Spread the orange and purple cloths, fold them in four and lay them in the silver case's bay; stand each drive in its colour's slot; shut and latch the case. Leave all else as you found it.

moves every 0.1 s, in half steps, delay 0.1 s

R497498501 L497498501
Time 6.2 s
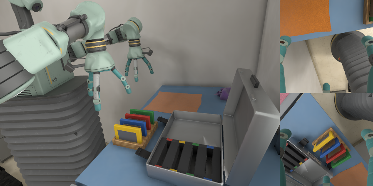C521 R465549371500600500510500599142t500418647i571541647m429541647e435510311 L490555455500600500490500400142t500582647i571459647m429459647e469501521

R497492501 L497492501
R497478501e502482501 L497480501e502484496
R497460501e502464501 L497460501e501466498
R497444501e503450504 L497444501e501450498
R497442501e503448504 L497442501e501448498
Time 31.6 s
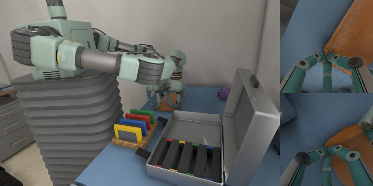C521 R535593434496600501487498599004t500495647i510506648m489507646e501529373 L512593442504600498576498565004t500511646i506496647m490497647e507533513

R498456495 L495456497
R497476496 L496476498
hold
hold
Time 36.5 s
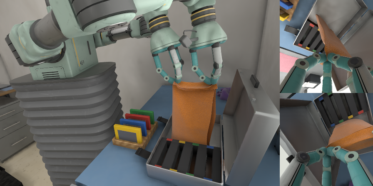C521 R547540355513598485487517598001t500495647i506504646m489508646e487489321 L523541366521596482575496566004t500511646i506496647m490497647e512497449

R535536594 L536538595503500504500
R532546591504500502500 L532548591505500504500
R526558579505500503500 L526558579506500505500
R521570568509500504500 L521568568508500506500
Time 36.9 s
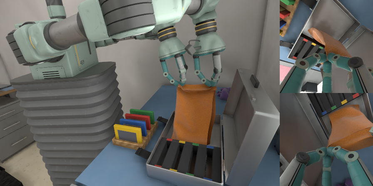C521 R554550374510599487486514598001t500495647i506504646m489508646e495495335 L531551385518597484575497566004t500511646i506496647m490497647e516503463

R517576561508500506500 L517576561508498506500
R514576558508500506500 L515576561508498506500
R514572558507500503500 L514572558506500505500
R511556547505500503500 L512556548505500503500
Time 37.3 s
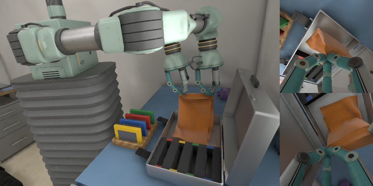C521 R557563384506600492486509599001t500495647i506504646m489508646e500505345 L534564395514598489575496566004t500511646i506496647m490497647e517511472

R506538534504500502500 L507540532505500503500
R501518516 L503518517
hold
hold
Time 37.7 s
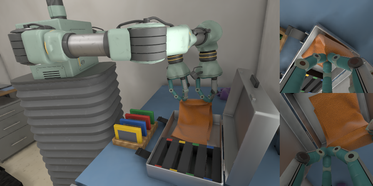C521 R559570390504600494486506599001t500495647i506504646m489508646e501509349 L536571401513599492575496566004t500511646i506496647m490497647e517514475

hold
L497498501
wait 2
R498498504 L496498503
hold
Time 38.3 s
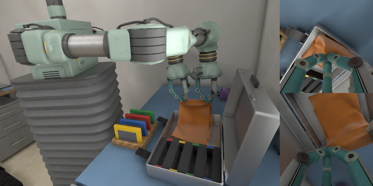C521 R559570390505600494486506599001t500495647i506504646m489508646e501509349 L536571401513599492575496566004t500511646i506496647m490497647e517514475

hold
R497496501
hold
R497496501
R495500493 L494498495
R486504478501502503500 L487504481501502503500
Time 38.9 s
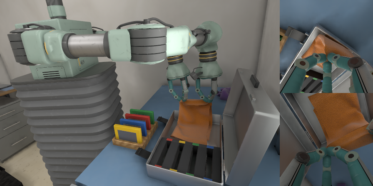C521 R559570390505600494486506599001t500495647i506504646m489508646e501509349 L535571401513599492575496566004t500511646i506496647m490497647e517514475

R475512455503504504500 L479512461503506504500
R467522431504508506500 L469520439504508506500
R460532417505508507500 L465528425505508507500
R460538417507508508500 L463536425505506507500
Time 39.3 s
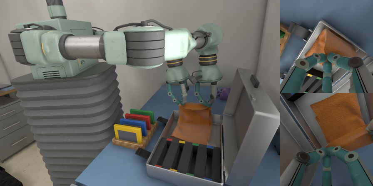C521 R554575378501600496490504599001t500495647i506504646m489508646e497512338 L531575391509599494578497563004t500511646i506496647m490497647e515516464

R461544424507506508500 L465542430506506505500
R465544430505506507500 L468544438505506507500
R472544447504504506500 L474542452504506506500
R484540473502504505500 L487538476503504504500
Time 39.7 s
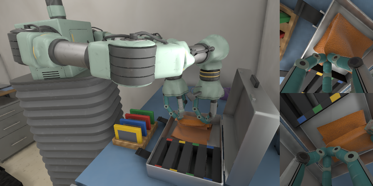C521 R548582366497600500493499600001t500495647i506504646m489508646e490517326 L525583379504600498580498560004t500511646i506496647m490497647e511520449

R496532498503502504500 L496532498504502502500
R503524512 L502524514502500501500
R504514515 L503514517
L501506512
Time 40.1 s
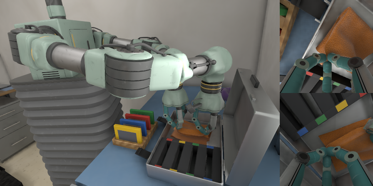C521 R547589365495600502494498600001t500495647i506504646m489508646e490521328 L525589379503600499581498559004t500511646i506496647m490497647e509523448

hold
hold
L497496501
hold
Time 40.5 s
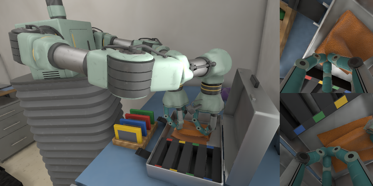C521 R547590365495600502494498600001t500495647i506504646m489508646e490521328 L525590379503600499581498559004t500511646i506496647m490497647e509523448

hold
R498496504
R500496504 L498494504
L498494504
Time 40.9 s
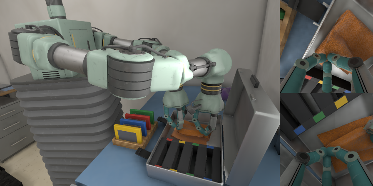C521 R548590365495600502494498600001t500495647i506504646m489508646e490521328 L525589379503600499581498559004t500511646i506496647m490497647e510523448

L498496504
hold
hold
R496498500
R493500497
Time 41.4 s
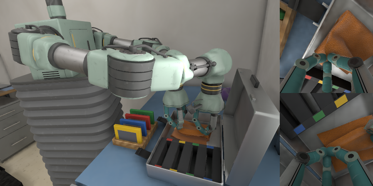C521 R547590365495600502494498600001t500495647i506504646m489508646e490521328 L525589379503600499581498559004t500511646i506496647m490497647e510523449

R491504491
R491506487 L495496502
R491506487
R493504492
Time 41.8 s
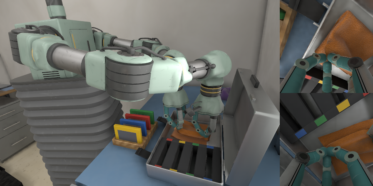C521 R546591363495600502494498600001t500495647i506504646m489508646e489522326 L525589379503600499581498559004t500511646i506496647m490497647e510523449

R495500497
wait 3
Rt500510494i488492492m512492493 Lt500491495i487508491m514506492
Rt500500497i497497496m505495496 Lt500498498i496503496m506501496
Rt500490499i507503499m497500499 Lt500505500i507497499m497496499
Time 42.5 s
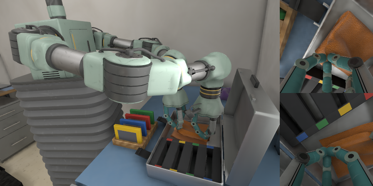C521 R546591363495600502494498600001t500494647i506504646m489507646e489522326 L525589379503600499581498559004t500511646i506496647m490497647e510523449

Rt500487500i510505501m494502501 Lt500508501i510494500m494494500
Rt500487500i511506501 Lt500508501i511494500m493494501
Rt500493500i507504501 Lt500505501i507496501m495496501
Rt500498500i503502500 Lt500501500
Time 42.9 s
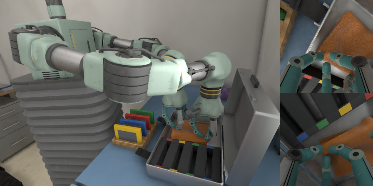C521 R546591362495600502494498600020t500482646i515509646m484509647e489522326 L525589379503600499581498559020t500519647i515491646m484491647e510523449

hold
hold
hold
R497482501 L499482502
R496464503 L498464504
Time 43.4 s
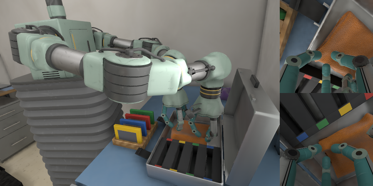C521 R546591362495600502494498600022t500481646i517510646m483509647e489522326 L525589379503600499581498559023t500519647i517490647m483490647e510523449

R492438503 L499440511500502500500i499500500
R483424503500498500500 L501430525500506500500
R468426502500494500500 L512436550500514500500e520468545
R453438502500492500500 L518452578502522501500
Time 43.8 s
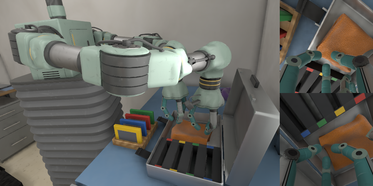C521 R543579363495600502493498600022t500481646i517510646m483509647e488515322 L526577383503600499583498556022t500519647i516490647m483490647e513515453

R439454502498490499500 L524470598501528503500
R432460503499490497500 L528478609501532503500
R428464503499488497500e470492461 L528486613502532501500
R428464503501488498500e469496463 L527486615502532501500
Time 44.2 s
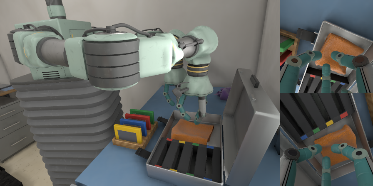C521 R533572363496600501487498599022t500481646i517510646m483509647e482511314 L531573400502600499591499541022t500519647i516490647m483490647e517512472

R428464503501488498500 L527486615502534501500
R428466503500488500500 L527486615502534501500
R428466503498488499500 L528486613502534501500
R428466503498488499500 L528486613501532503500
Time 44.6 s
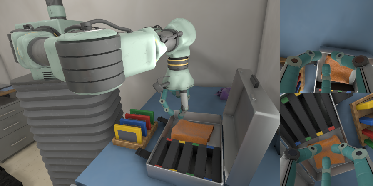C521 R520566363498600501479499598022t500481646i517510646m483509647e476509307 L536571421502600500598498519022t500519647i516490647m483490647e517508492

R428464503499488497500 L530488614501532503500
R429464504501488498500 L530486614500532500500
R432466503501488498500 L527486610500532500500
R435470502498488499500 L524486602500530500500
